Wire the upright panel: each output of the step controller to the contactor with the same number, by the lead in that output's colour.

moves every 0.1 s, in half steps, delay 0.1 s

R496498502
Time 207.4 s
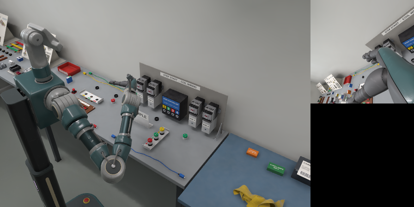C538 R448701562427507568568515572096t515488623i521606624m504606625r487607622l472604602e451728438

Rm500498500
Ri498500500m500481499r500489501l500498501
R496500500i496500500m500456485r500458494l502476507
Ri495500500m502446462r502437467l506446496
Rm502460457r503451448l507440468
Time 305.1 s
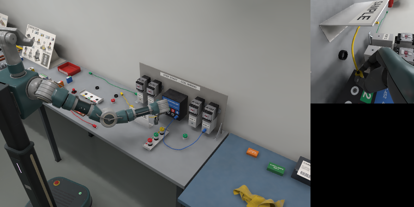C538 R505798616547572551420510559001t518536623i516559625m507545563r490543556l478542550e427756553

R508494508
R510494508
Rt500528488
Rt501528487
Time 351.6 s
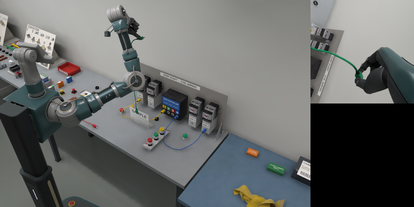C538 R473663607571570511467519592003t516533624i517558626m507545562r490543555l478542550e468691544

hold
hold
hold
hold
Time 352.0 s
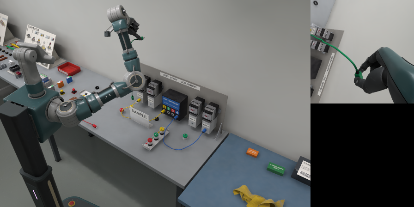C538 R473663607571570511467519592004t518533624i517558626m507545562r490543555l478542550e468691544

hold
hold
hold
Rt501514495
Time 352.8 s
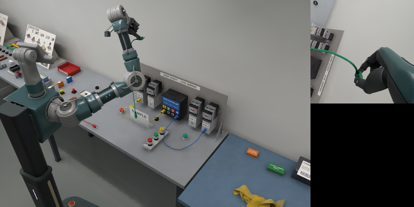C538 R473663607571570511467519592004t518533624i517558626m507545562r490543555l478542550e468691544

hold
hold
hold
hold
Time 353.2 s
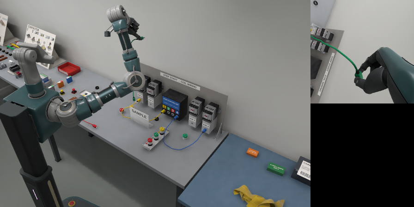C538 R473663607571570511467519592004t518533624i517558626m507545562r490543555l478542550e468691544

hold
hold
hold
hold
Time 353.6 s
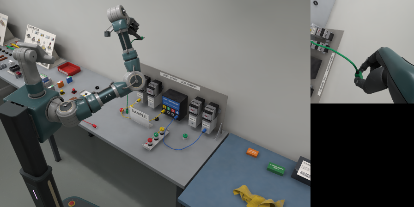C538 R473663607571570511467519592004t518533624i517558626m507545562r490543555l478542550e468691544

hold
hold
hold
hold
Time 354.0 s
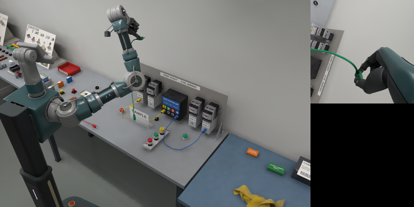C538 R473663607571570511467519592004t518533624i517558626m507545562r490543555l478542550e468691544

hold
hold
hold
hold
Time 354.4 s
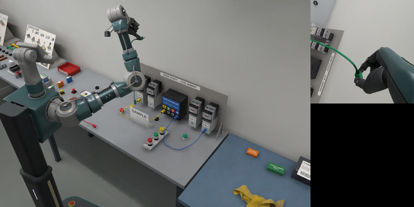C538 R473663607571570511467519592004t518533624i517558626m507545562r490543555l478542550e468691544

hold
hold
hold
hold
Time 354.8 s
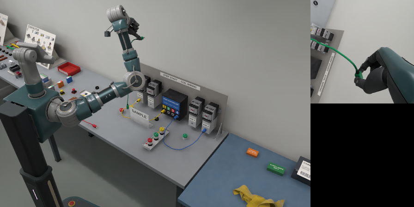C538 R473663607571570511467519592004t518533624i517558626m507545562r490543555l478542550e468691544

hold
Rt500514496
hold
hold
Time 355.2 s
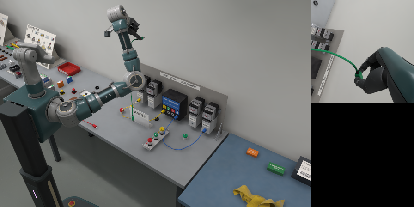C538 R473663607571570511467519592004t517533624i517558626m507545562r490543555l478542550e468691544

hold
hold
hold
hold
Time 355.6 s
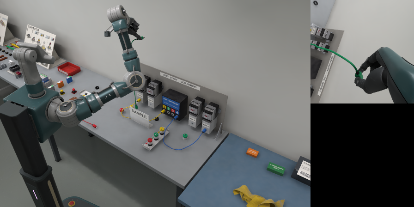C538 R473663607571570511467519592004t516533624i517558626m507545562r490543555l478542550e468691544

hold
hold
hold
hold
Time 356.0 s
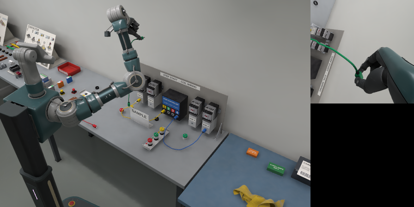C538 R473663607571570511467519592004t516533624i517558626m507545562r490543555l478542550e468691544

hold
hold
hold
Rt503514495i501485494
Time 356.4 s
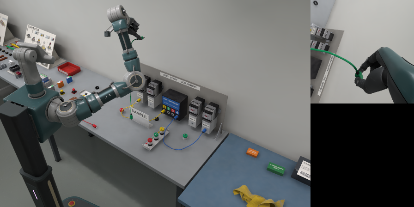C538 R473663607571570511467519592004t516533624i517558626m507545562r490543555l478542550e468691544

hold
hold
hold
hold
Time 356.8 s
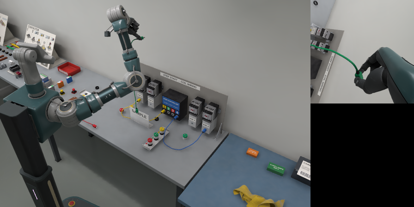C538 R473663607571570511467519592004t517532624i516557625m507545562r490543555l478542550e468691544

hold
hold
Rt500515496i502486495
hold
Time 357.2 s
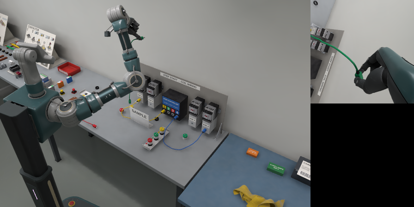C538 R473663607571570511467519592004t518533624i516557625m507545562r490543555l478542550e468691544

hold
hold
hold
hold
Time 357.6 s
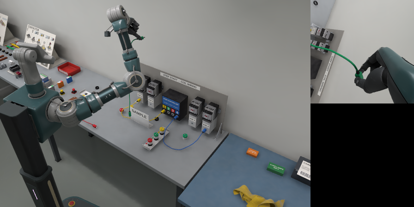C538 R473663607571570511467519592003t517533624i516558626m507545562r490543555l478542550e468691544

hold
hold
hold
hold
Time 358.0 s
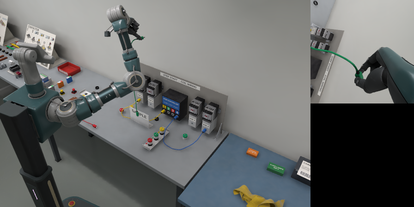C538 R473663607571570511467519592003t517533624i516558626m507545562r490543555l478542550e468691544

hold
hold
hold
hold
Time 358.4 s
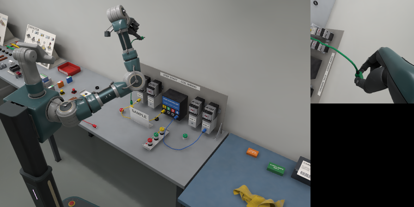C538 R473663607571570511467519592003t517533624i516558626m507545562r490543555l478542550e468691544

hold
hold
Rt500514495
hold
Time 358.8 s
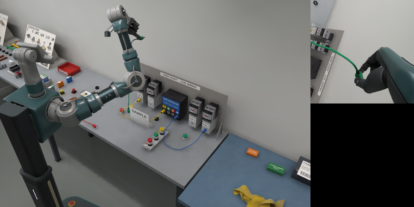C538 R473663607571570511467519592003t517533624i516558626m507545562r490543555l478542550e468691544

hold
hold
hold
hold
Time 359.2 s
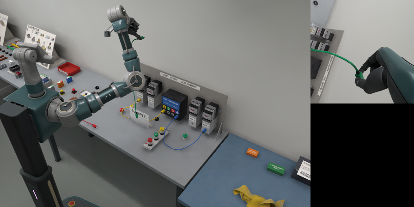C538 R473663607571570511467519592003t516533624i516558626m507545562r490543555l478542550e468691544

hold
hold
hold
hold
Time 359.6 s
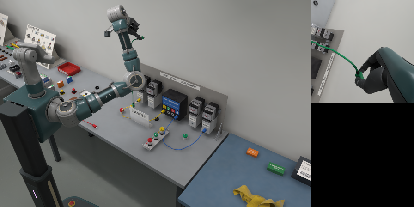C538 R473663607571570511467519592003t516533624i516558626m507545562r490543555l478542550e468691544

hold
hold
hold
hold
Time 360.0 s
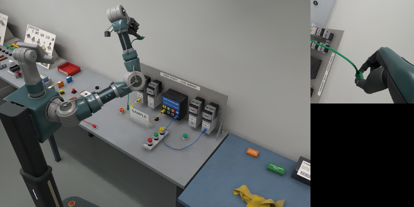C538 R473663607571570511467519592003t516533624i516558626m507545562r490543555l478542550e468691544

hold
hold
hold
hold
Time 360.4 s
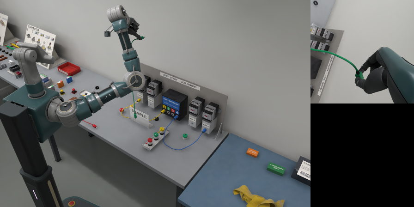C538 R473663607571570511467519592003t516533624i516558626m507545562r490543555l478542550e468691544

hold
hold
hold
hold
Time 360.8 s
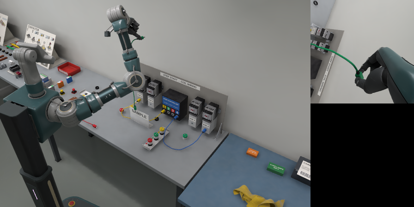C538 R473663607571570511467519592003t516533624i516558626m507545562r490543555l478542550e468691544

hold
hold
hold
hold
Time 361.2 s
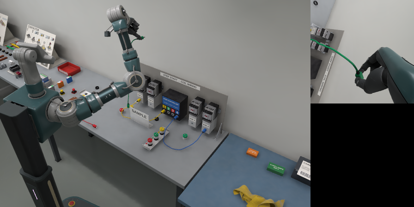C538 R473663607571570511467519592003t516533624i516558626m507545562r490543555l478542550e468691544

hold
hold
hold
hold
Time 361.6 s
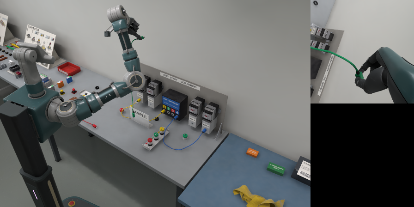C538 R473663607571570511467519592003t516533624i516558626m507545562r490543555l478542550e468691544

hold
hold
hold
hold
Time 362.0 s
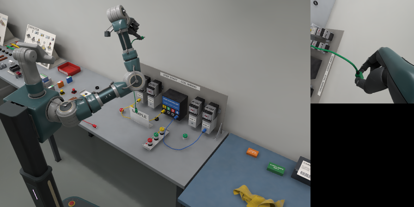C538 R473663607571570511467519592003t516533624i516558626m507545562r490543555l478542550e468691544

hold
hold
hold
hold
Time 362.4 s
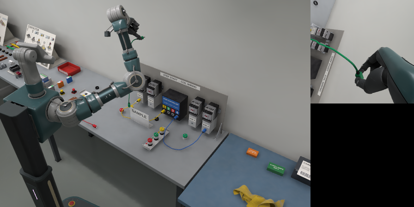C538 R473663607571570511467519592003t516533624i516558626m507545562r490543555l478542550e468691544

hold
hold
hold
hold
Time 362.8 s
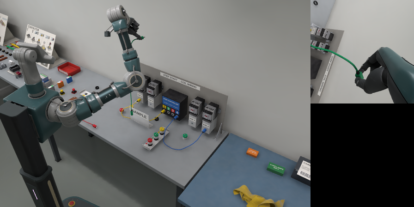C538 R473663607571570511467519592003t516533624i516558626m507545562r490543555l478542550e468691544

hold
hold
hold
hold
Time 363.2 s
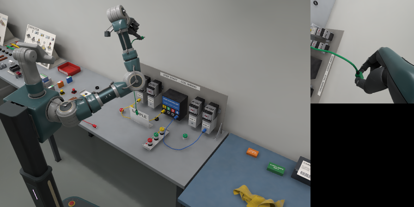C538 R473663607571570511467519592003t516533624i516558626m507545562r490543555l478542550e468691544

hold
hold
hold
hold
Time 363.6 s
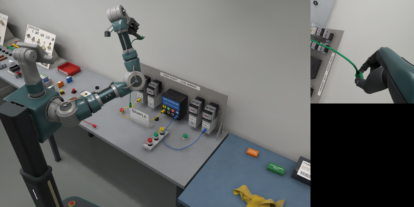C538 R473663607571570511467519592003t516533624i516558626m507545562r490543555l478542550e468691544

hold
hold
hold
hold
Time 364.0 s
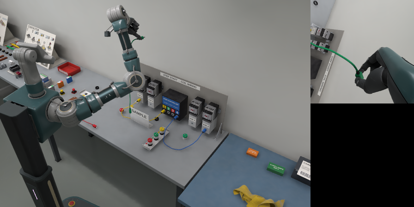C538 R473663607571570511467519592003t516533624i516558626m507545562r490543555l478542550e468691544

hold
hold
hold
hold
